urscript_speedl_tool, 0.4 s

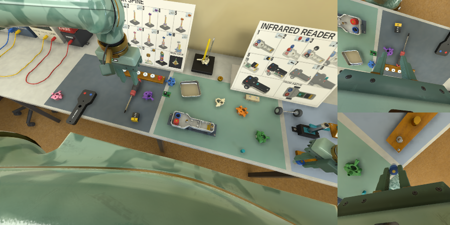R 490 501 52, 0 100 0, 66 0 -75, 21. L -137 352 304, 1 100 1, -97 0 25, 34. Base. Camera 1360, 0 89 45, 100 0 0

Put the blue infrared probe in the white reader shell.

speedl(in_tool([-0.061, -0.127, -0.124, -0.01, 0.00, -0.29]), a=5) # right
rq_move(255) # right
speedl(in_tool([-0.001, 0.054, -0.001, 0.01, 0.00, 0.02]), a=5) # left
rq_move(176) # left
set_base([0.000, 0.000, 0.000])
